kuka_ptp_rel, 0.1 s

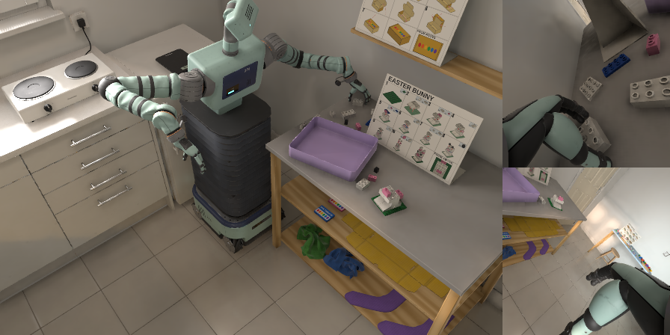R joints 105 134 -92 132 115 -59 26, 378 -419 212, 0 0 -100, 99 17 0, 81, tips 13 -10 103, 18 89 104, 3 90 105. L joints -12 47 32 121 66 -92 56, 365 526 22, 0 0 -100, -87 -49 0, 65, tips 13 0 105, 17 -78 106, 3 -77 105. Torso joints 177. Base. Camera 1427 -944 1298, -57 43 -70, 63 77 -5

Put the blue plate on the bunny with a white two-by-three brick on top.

L: GRIP(59.3)
L: SET_index({index_x 0.0, index_y 2.4, index_z 0.0})
L: SET_middle({middle_x 0.0, middle_y 2.0, middle_z 0.0})
